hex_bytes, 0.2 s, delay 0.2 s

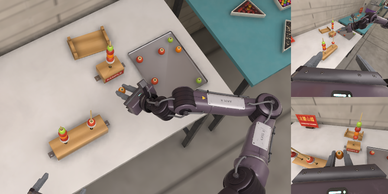R 40 1384 586, -64 56 52, 63 0 78, 24. L -128 1231 216, 35 54 76, 93 -8 -36, 110. Base. Camera 2405, 8 92 38, 100 -9 0

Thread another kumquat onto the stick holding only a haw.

8BD6B173F9747F06FFCBC800800800800800800000800800800
